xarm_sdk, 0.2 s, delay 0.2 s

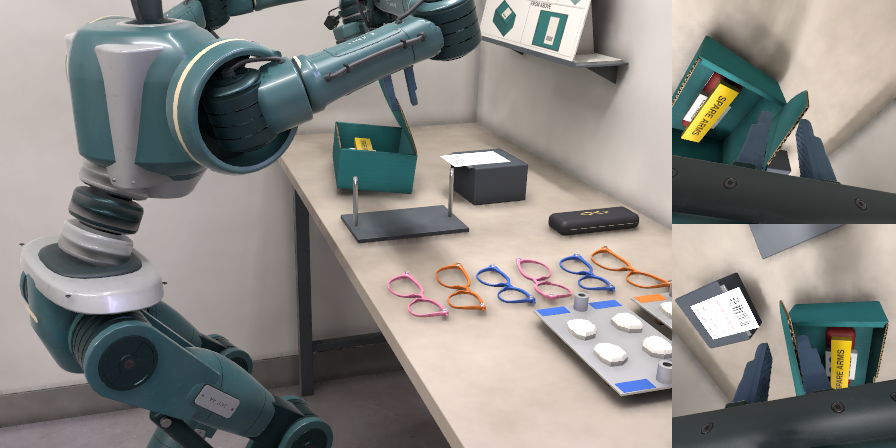R 488 -53 194, 26 -4 -97, -84 49 -25, 27. L 623 202 197, 20 -24 -95, 97 -8 23, 27. Base. Camera -430 -1098 484, 55 75 -36, 81 -59 -1
right.set_servo_cartesian([488.3, -52.7, 194.1, -165.8, 5.3, -118.8])
right.set_gripper_position(208)
left.set_servo_cartesian([623.2, 201.7, 197.2, 166.6, 12.4, 82.4])
left.set_gripper_position(209)
base.move(0.0, 0.0, 0.0)

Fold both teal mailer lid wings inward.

right.set_servo_cartesian([488.6, -51.7, 186.2, -165.2, 6.1, -121.2])
right.set_gripper_position(3)
left.set_servo_cartesian([623.5, 199.2, 182.4, 167.2, 13.2, 84.5])
left.set_gripper_position(0)
base.move(0.0, -0.2, 0.0)
